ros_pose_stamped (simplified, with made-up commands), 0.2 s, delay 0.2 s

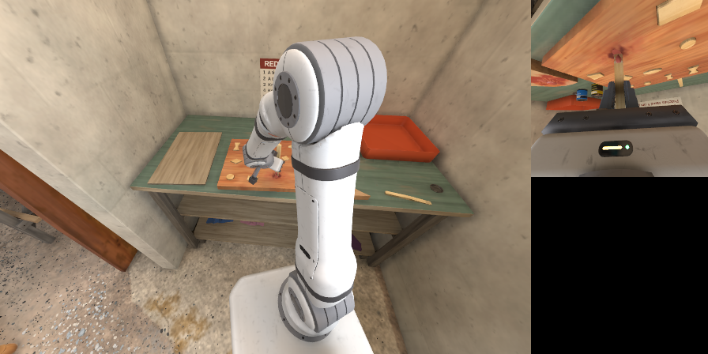R 544 -28 105, 50 -48 -72, 70 72 1, 16. Base. Camera 1 134 627, 67 -14 -73, -21 -98 0
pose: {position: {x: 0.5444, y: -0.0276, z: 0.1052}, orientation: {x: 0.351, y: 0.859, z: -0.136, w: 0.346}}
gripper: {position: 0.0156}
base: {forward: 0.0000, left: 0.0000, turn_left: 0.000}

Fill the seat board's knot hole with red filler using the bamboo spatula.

pose: {position: {x: 0.5475, y: -0.0249, z: 0.1030}, orientation: {x: 0.351, y: 0.860, z: -0.139, w: 0.342}}
gripper: {position: 0.0075}
base: {forward: -0.0001, left: 0.0000, turn_left: 0.000}
